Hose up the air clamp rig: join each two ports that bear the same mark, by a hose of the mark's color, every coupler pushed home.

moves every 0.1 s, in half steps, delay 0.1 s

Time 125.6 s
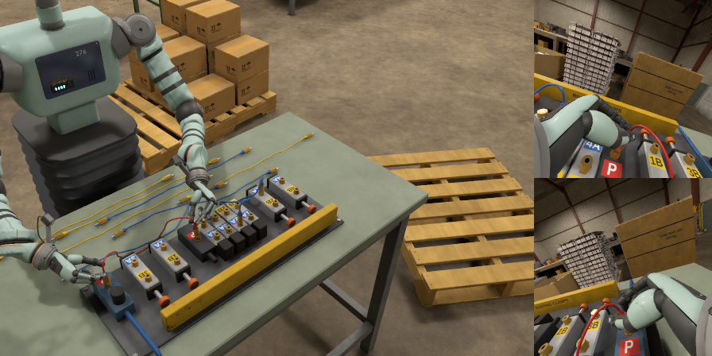C539 R407731449583543537541500409010t513523605i512556605m505537563e315724510 L458729490464543417408500539000t513469605i514454606m506463562e440721608

L500498506t500495500i501502500
L500498506t500493499
L500500506t500493498i501509498
Lt500487495i502517494m500500498
Lt502481492i504523490m500500497
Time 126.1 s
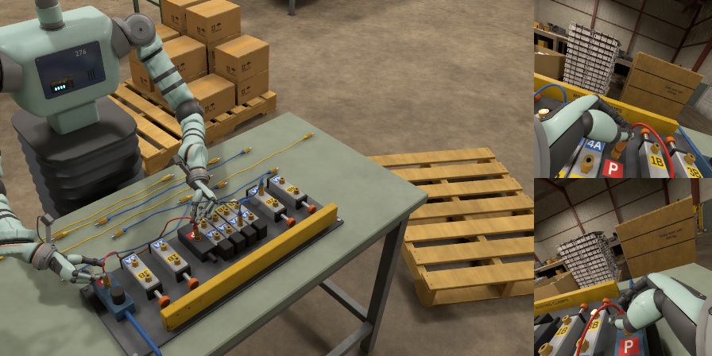C539 R407731449583542537541500409010t513523605i512556605m505537563e315724510 L459729490464542417408500539000t513466605i514453607m506463562e440721609

Lt501480491i503524489
Lm500500497
Lm500500497
hold
L503498503m500500497
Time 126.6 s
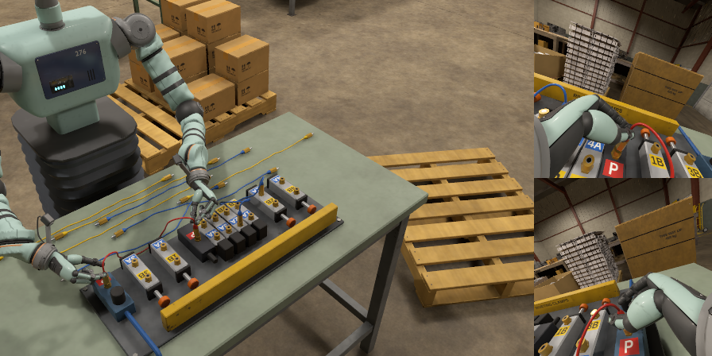C539 R407731449583542537541500409010t513523605i512556605m505537563e315724510 L459729490464542417408500539000t513466605i514454606m506463558e440721609

L506498502
L506500502m500500498
L503502503m500500498
L500508503
L500520503m500499498
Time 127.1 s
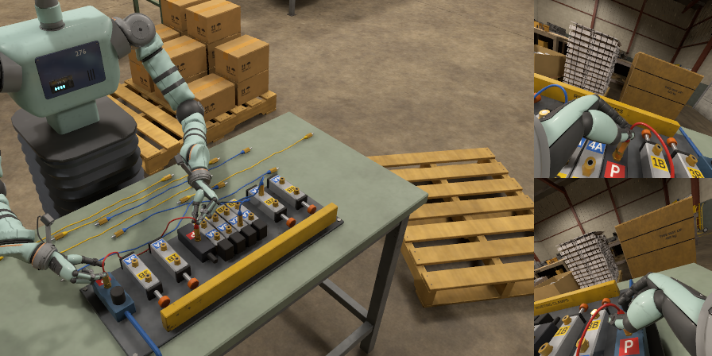C539 R407731449583542537541500409010t513523605i512556605m505537563e315724510 L460729490464542417408500539000t513466605i514454606m506463555e441720609

L502528504
L502532504t501482493i503520491
L502530504t499485494i503518493
Lt495491497i501511496m500500502
Lm500501503
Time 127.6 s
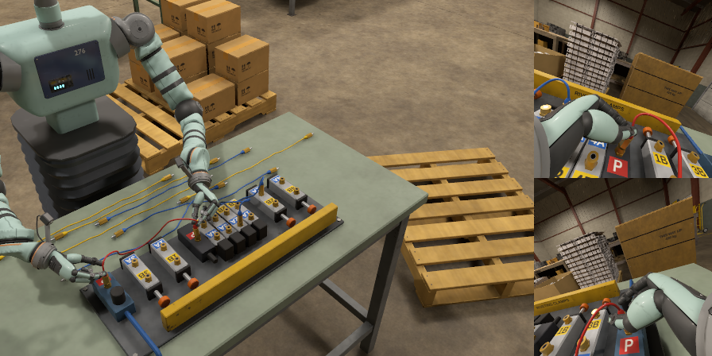C539 R407730449583542537541500409010t513523605i512556605m505537563e316724510 L460732491464541416408500539000t521466605i514457605m506462553e440721609

Lm500501504
Lt490489497
hold
hold
hold
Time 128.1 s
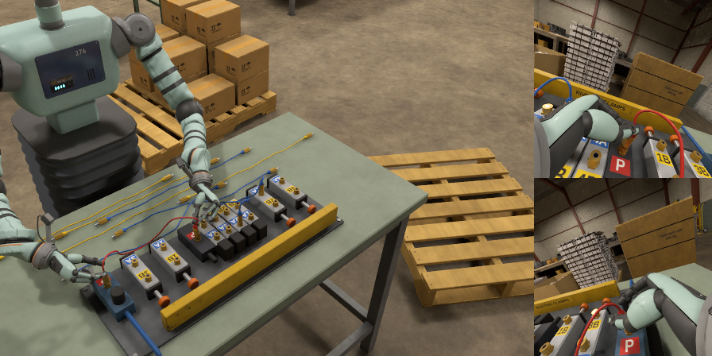C539 R407730449583543537541500409010t513523605i512556605m505537563e316724510 L460733492464541416408500539000t524466605i515461604m506463557e440721609

hold
hold
hold
L499506499t494490497m500500501
L499500501t493495499i500501500m500500502
L499498501t492504499i499491501m500500504e506498502
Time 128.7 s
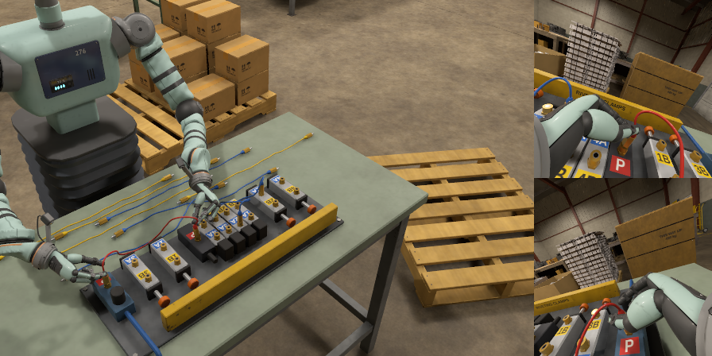C539 R407731449583543537541500409010t513523605i512556605m505537563e316724510 L460732492464541416408500539000t524467605i515461604m506463557e440721610

L499496501t491510499i498483502m500500505e507496501
Lt491511499i498481501
L497492500t494508500i499486499
L493488496i499495499
L490484494i500500499
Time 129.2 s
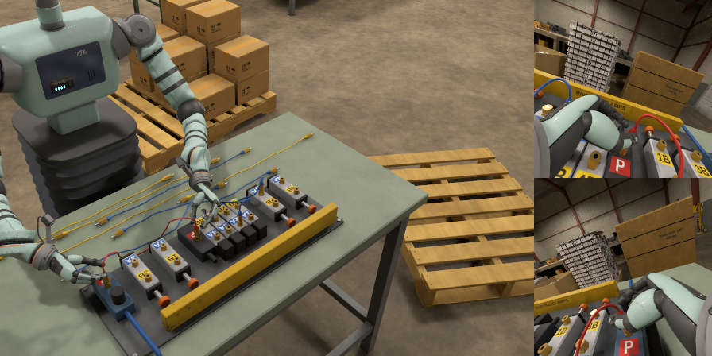C539 R407731449583543537541500409010t513523605i512556605m505537563e315724510 L460732491464542417408500539009t514476604i513444606m506463562e441721610

L490486494i500502500
L493490496
L496492499
hold
hold
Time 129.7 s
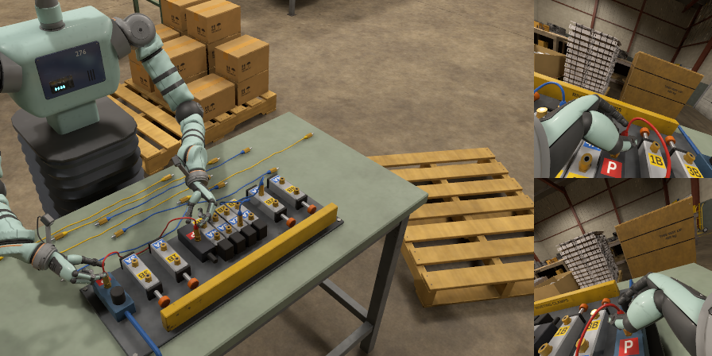C539 R407731449583543537541500409010t513523605i512556605m505537563e315724510 L458729490464543417408500539011t513477605i513445605m506463563e440721608

L500498503
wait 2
L503496500t500497500i500502500
L504496498499500499500t500494500i500504500
L503496500i500505500
Lt500495500i500505500
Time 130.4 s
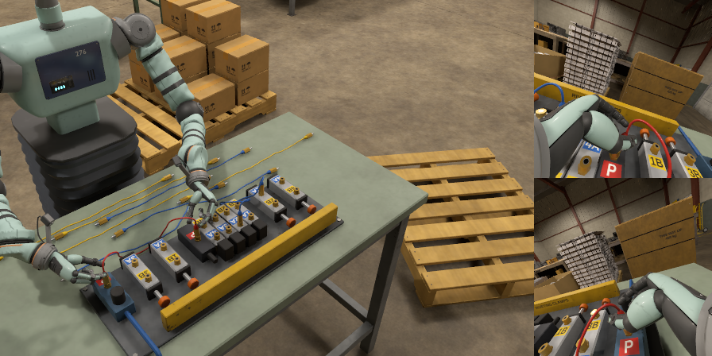C539 R407731449583543537541500409010t513523605i512556605m505537563e315724510 L459729489465542417408500539008t513475605i513446605m506463563e441720608

Lt500495500i501505500
Lt500495500i501505500
Lt500495500i501505500
Lt500494500i500505500
L500498503t500494500i500506500
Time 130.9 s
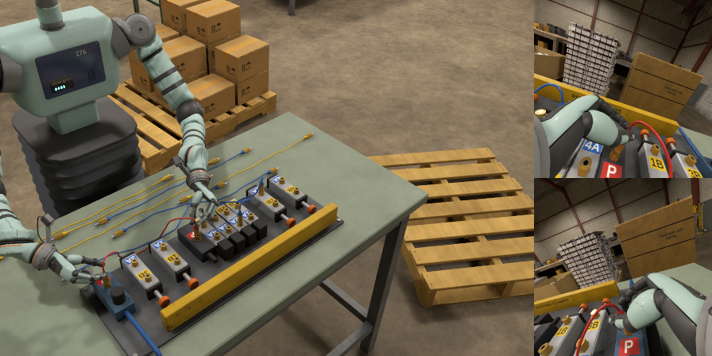C539 R407731449583543537541500409010t513523605i512556605m505537563e315724510 L459729489465542417408500539000t513468605i514453606m506463563e441720608

L502498504t500493499i501507498
L502500504t500492498
L502500504t501488496i502510496m500500499
Lt502481493i503516494m500500497
Lt502476491i504520491
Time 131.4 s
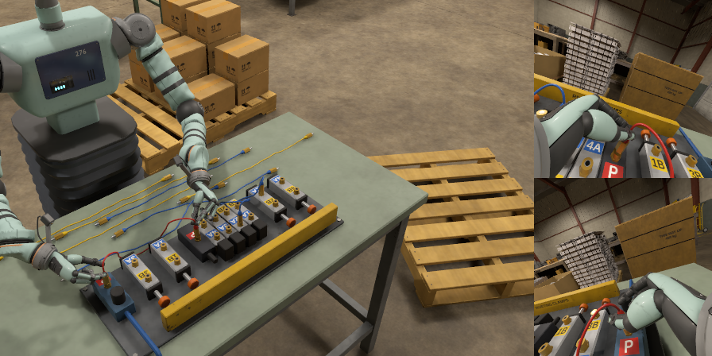C539 R407731449583542537541500409010t513523605i512556605m505537563e315724510 L459729490465542416408501539000t513467606i514456606m506463562e441720608

Lm500500497
Lm500500497
hold
Lm500500497
hold
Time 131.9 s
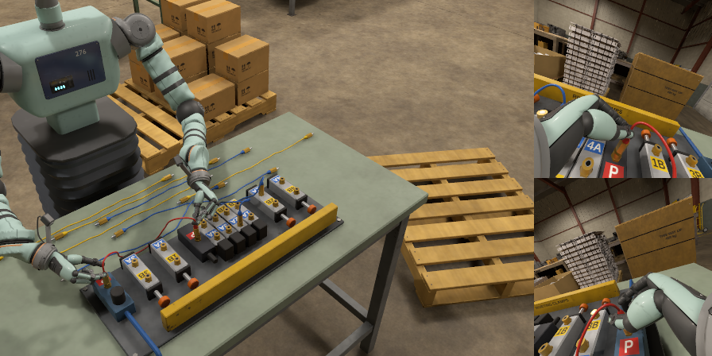C539 R407731449583542537541500409010t513523605i512556605m505537563e315724510 L460729490465542417408501539000t512465606i514457605m506463558e441720608

Lt501486495i502512495m499500500
Lt501500498i500498499m500500504
L499496501t500511499i499488500m500500505
Lt500513499i499488500m500500505
Lt500514499i499489500
Lt500507500i499495500
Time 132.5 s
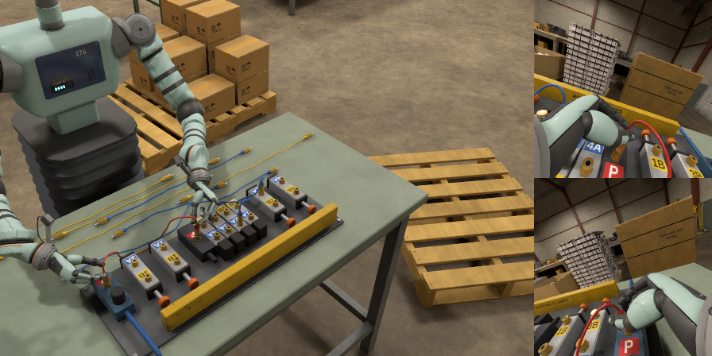C539 R407731449583543537541500409010t513523605i512556605m505537563e315724510 L460729490465542417408500539002t513471605i513449605m505463561e441720608

L497498503t500502500i500499500
L496498504
L493498505
Lt500499500
hold
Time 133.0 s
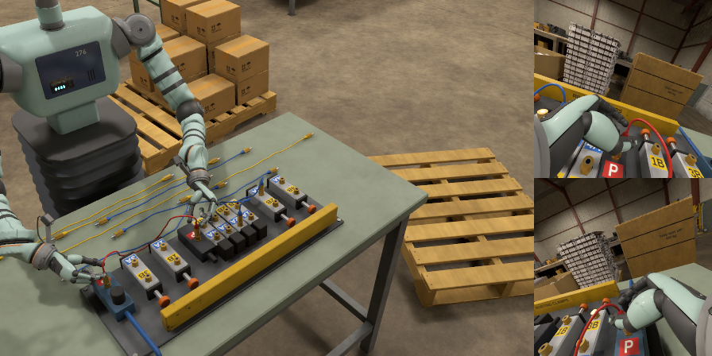C539 R407731449583543537541500409010t513523605i512556605m505537563e315724510 L459729490465542417408500539011t513477604i513445605m505463562e441721608

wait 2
L503496503t500496500i500505500
L504496504501500501500
L503496503t500496500i500505500
Lt500496500i500505500
Lt500496500i501505500
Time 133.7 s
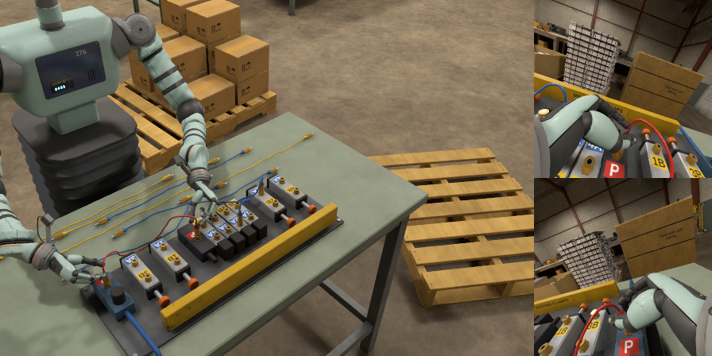C539 R407731449583543537541500409010t513523605i512556605m505537563e315724510 L459729490464543417408500539004t513473604i513449605m505463562e441720608

Lt500496500i501505500
Lt500496500i501506499
Lt500496500i501506499
L499500501t500495500
L500504503t500495500i501505499
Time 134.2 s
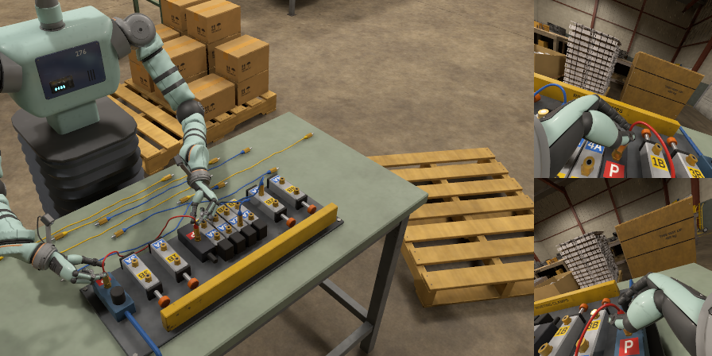C539 R407731449583543537541500409010t513523605i512556605m505537563e315724510 L459729490464543417408500539000t513469605i514455606m505463562e441720608

L500504503t500493500i501506499
L500504503t500493498
L500504503t500489496i501511496m500500498
L501504501
L501504501m500500497
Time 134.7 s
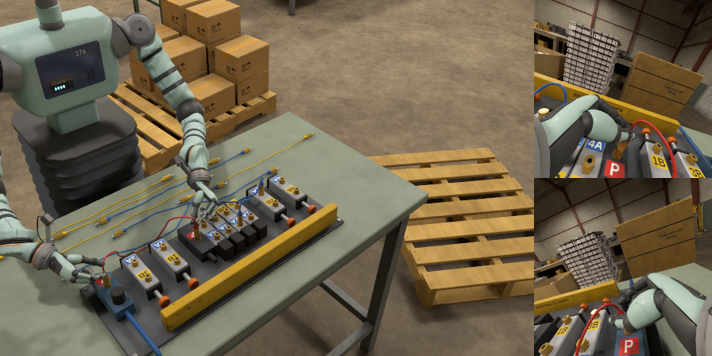C539 R407731449583542537541500409010t513523605i512556605m505537563e315724510 L459730490464542417408500539000t514468606i514455606m505463562e441720608

hold
Lm500500498
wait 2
L504504504
L506504505
L504504504
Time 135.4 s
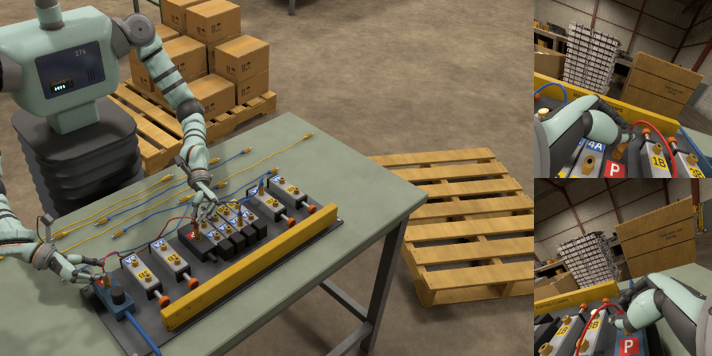C539 R407731449583542537541500409010t513523605i512556605m505537563e315724510 L460730490464542417408500539000t514468605i514456606m505463558e441720608

L503504503
L503510503
L502516504
L502516504
hold
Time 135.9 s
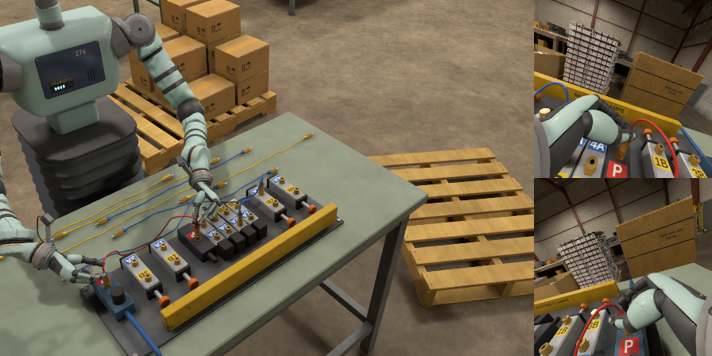C539 R407731449583542537541500409010t513523605i512556605m505537563e315724510 L460731491464542417408500539000t516468605i514456606m505463558e442720609

hold
hold
L501516501
L501522501
L500526503
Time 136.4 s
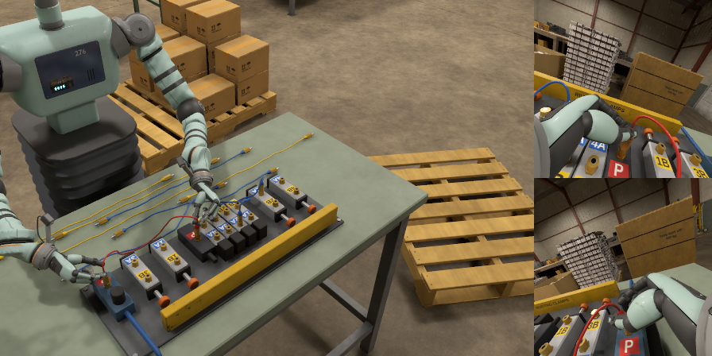C539 R407731449583542537541500409010t513523605i512556605m505537563e316724510 L461731491464542416408500539000t519468605i514456606m505463558e442720609

L500528503
hold
hold
hold
hold
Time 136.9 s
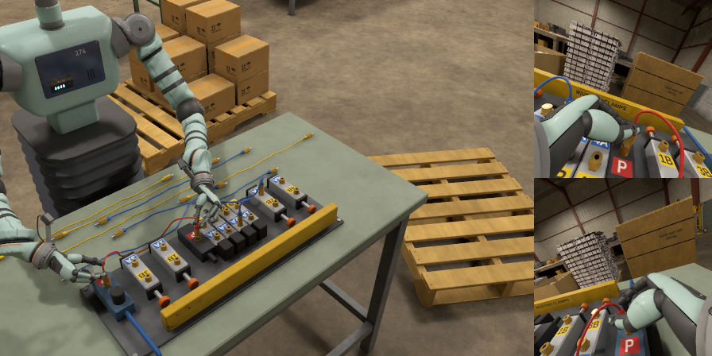C539 R407730449583543537541500409010t513523605i512556605m505537563e316724510 L461733491464541416408500539000t526467605i514457605m505463558e441720609

L499520501
L499524501
L499528501
L499524501
L499524501
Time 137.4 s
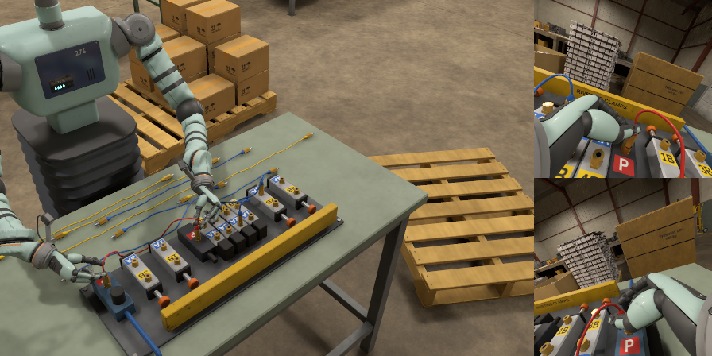C539 R407730449583543537541500409010t513523605i512556605m505537563e316724510 L461735492464541416408500539000t527467605i514458605m505463558e441721609

hold
hold
R500500500t500494500i500505500 L500500500503500500500t492492498i501506498
R499498501 L500482503500500500500t490501500i499496501m500500502
R499496501t500495500i500505500 L500478503t488512500i499485500m500500503
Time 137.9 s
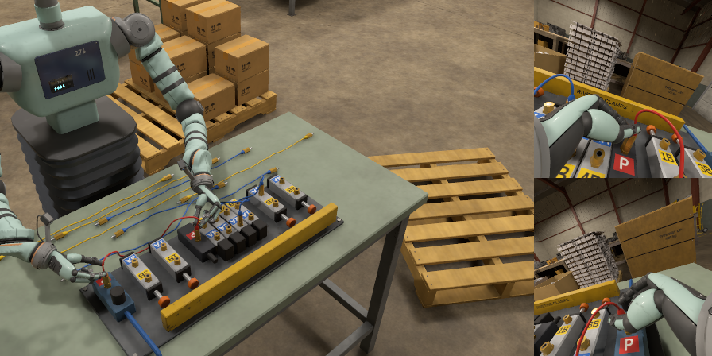C539 R407731449583543537541500409014t513521605i513558605m505537563e315724510 L461734492464541416408501539000t526467605i514458605m505463558e441721610

R493490502 L501482508t488514500i498479501m500500504
R482480500497498503500 L503478521505500497500t492515499i499483499e521490516
R470470492492498509500 L511468533509502492500t497508499i500491499
R451452480488498516500e469480472 L522450554516504488500i500498499
R432438472484496524500e455468460 L529436573523504483500
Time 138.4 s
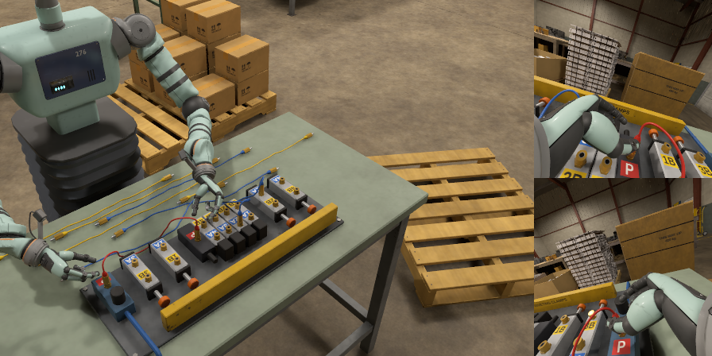C539 R402726447580548536542498409019t513518605i513561605m505537563e312723508 L463728497465547419408502540019t512483604i513439605m505463562e445719614

R422440476478492528500 L518438582528504474500
R424450489471488533500 L498450584530504463500
R440476508465482533500 L473474572528504456500
R453500526462478531500 L453498560525504453500
R455516535461480529500 L445516553527502454500
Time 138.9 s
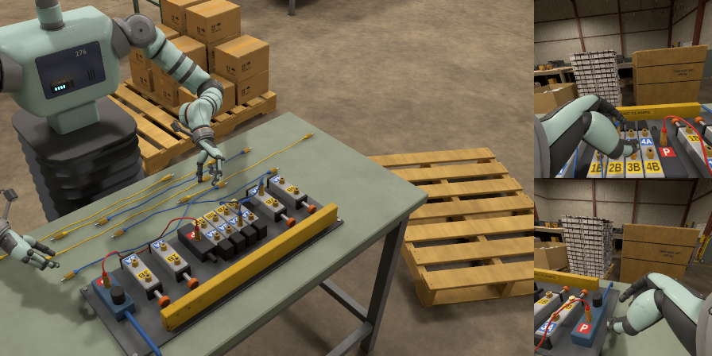C539 R383716444558577526554488416019t513518605i513561605m505537563e297714499 L463717518484575435413520545019t513483604i513439605m505463563e456711628

R446524540461484529500e449506527 L446522551533500457500
R428532548461488532500e436512545 L448526553539498462500
R413538554460492534500e423512560 L448530553543496466500
R406542558460494534500e419510573 L449532551545494467500
R403544558460496534500e422508588 L449534551546494466500
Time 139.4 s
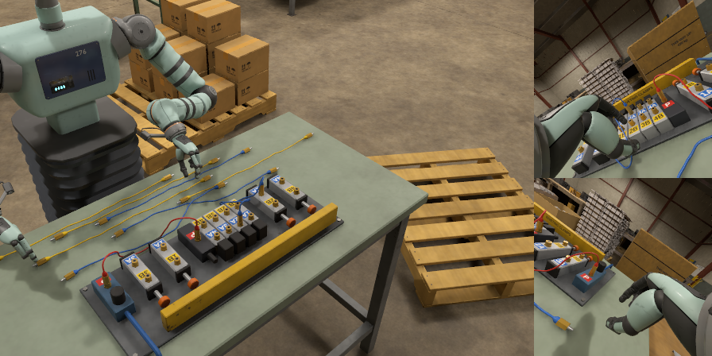C539 R362726456529596497568477431019t513518605i513561605m505537563e280716510 L450725534516592465423534554019t513483604i513439605m505463563e450717629

R404544557460496534500e427504601 L448536550545496465500
R407546557460496534500e435502610 L449536551543496466500
R417546555463500539500 L449536551543494466500
R429544550469506542500 L449536551545494467500
R451538540477514544500 L449540554548496476500
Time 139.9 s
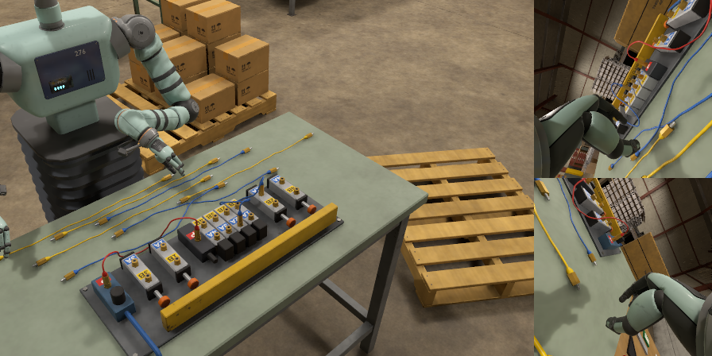C539 R336739470497592462578478441019t513518605i513561605m505537563e261717537 L437735549547588505431533565019t513483604i513439605m505463563e435727625

R469534532483522546500 L451544555552498487500e410532517
R480530525486524543500 L456544549549500498500e409526521
R486526522488520538500 L463540545544500504500e425518519
R488522519491516532500 L470532537537500506500e444510512
R490516515493512523500 L476522527527500505500e458506508
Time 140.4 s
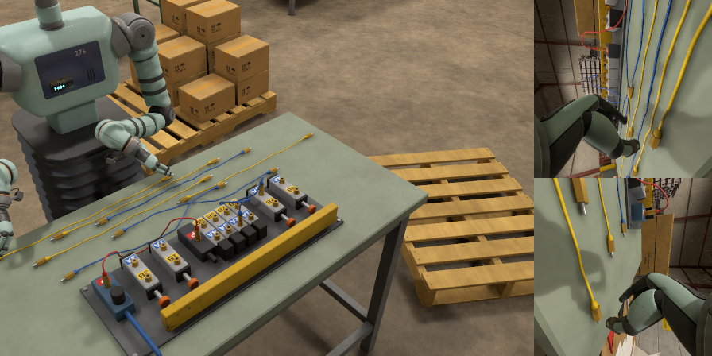C539 R327748477455576453571498429019t513518605i513561605m505537563e269725553 L425746564553574542433507574019t513483604i513439605m505463563e413735629

R495506509497508513500 L488510513513500503500e475502504
L499502504504498501500
hold
hold
hold
